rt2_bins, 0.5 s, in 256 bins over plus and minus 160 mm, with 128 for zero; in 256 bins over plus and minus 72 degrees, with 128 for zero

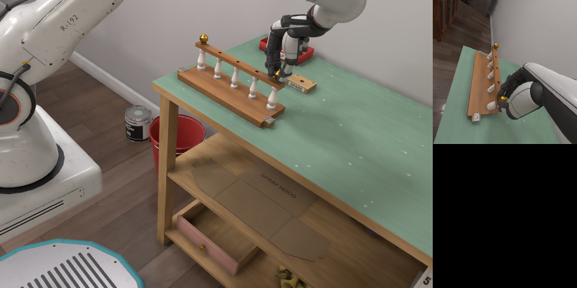R 707 -139 957, 1 2 -100, 41 91 2, 15, tips 21 46 176, 34 81 177, 9 85 178, -14 61 79, -31 60 72. Camera -98 -655 1462, 58 50 -64, 72 -69 11

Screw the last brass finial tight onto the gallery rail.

0 129 128 131 128 128 87 253 128 128 128 128 128 128 128 128 128 128 128 128 128 128 128
